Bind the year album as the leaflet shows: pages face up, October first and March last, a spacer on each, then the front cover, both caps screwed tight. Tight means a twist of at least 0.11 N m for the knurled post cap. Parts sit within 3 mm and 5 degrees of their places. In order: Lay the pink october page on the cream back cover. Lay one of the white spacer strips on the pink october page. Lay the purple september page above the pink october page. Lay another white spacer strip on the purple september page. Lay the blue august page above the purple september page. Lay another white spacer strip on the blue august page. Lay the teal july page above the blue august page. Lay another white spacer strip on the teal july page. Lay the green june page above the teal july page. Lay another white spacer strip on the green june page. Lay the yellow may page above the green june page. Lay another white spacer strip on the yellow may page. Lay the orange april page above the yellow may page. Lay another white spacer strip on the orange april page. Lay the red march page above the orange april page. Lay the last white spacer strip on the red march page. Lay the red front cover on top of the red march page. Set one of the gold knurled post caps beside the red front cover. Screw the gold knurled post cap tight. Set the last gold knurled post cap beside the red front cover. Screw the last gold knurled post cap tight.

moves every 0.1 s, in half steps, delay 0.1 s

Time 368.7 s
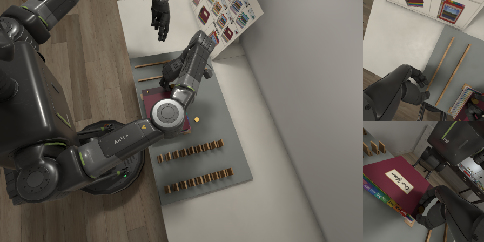C571 R506678350499600500408499460027t515526624i524567625m506568625r490540566l478539559e500626293 L492662398485567428484426435015t515468625i524438626m506438626r490459566l479460559e418627426

hold
R498496498500502498500t500504500i500495500m500495500
R498496498500504496500
R498498496t500504500i500495500m500495500
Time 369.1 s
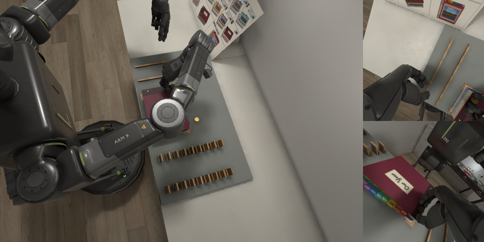C571 R506678350501600500408501461020t515529624i524564625m506564625r490540566l478539559e500626293 L492662398485567428484426435015t515468625i524438626m506438626r490459566l479460559e418627426

Rt500503500i500495500m500495500
Rt500501500i500495500m500495500
R498498498500504500500t500498500i500495500m500495500
R498498498500522500500m500499500
